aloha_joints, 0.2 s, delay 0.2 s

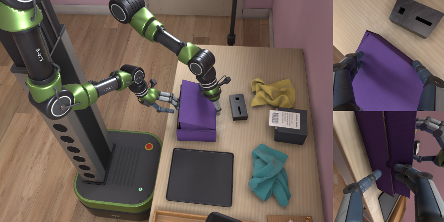R joints -57 -15 83 -16 -61 65, 360 -17 83, 83 -1 -56, 56 0 83, 29, tips 0 -24 146, 12 21 146, -12 22 146. L joints -28 13 63 4 -52 145, 508 29 94, -1 35 -94, 53 -80 -30, 109, tips 0 63 145, 12 -62 147, -12 -65 146. Torso joints 838. Base. Camera 546 -830 1175, -16 58 -80, 99 15 -9
[-0.496, 0.234, 1.094, 0.075, -0.908, 2.526, 0.87, 0.000, 0.063, 0.145, 0.012, -0.062, 0.147, -0.012, -0.065, 0.146, -1.000, -0.254, 1.444, -0.279, -1.060, 1.132, 0.23, 0.000, -0.024, 0.146, 0.012, 0.021, 0.146, -0.012, 0.022, 0.146, 0.838, 0.000, 0.000, 0.000]

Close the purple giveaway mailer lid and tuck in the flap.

[-0.493, 0.205, 1.119, 0.083, -0.868, 2.536, 0.75, 0.000, 0.063, 0.146, 0.012, -0.062, 0.147, -0.012, -0.056, 0.148, -1.012, -0.281, 1.482, -0.274, -1.069, 1.139, 0.21, 0.000, -0.020, 0.145, 0.012, 0.021, 0.147, -0.012, 0.021, 0.146, 0.838, 0.000, 0.000, 0.000]
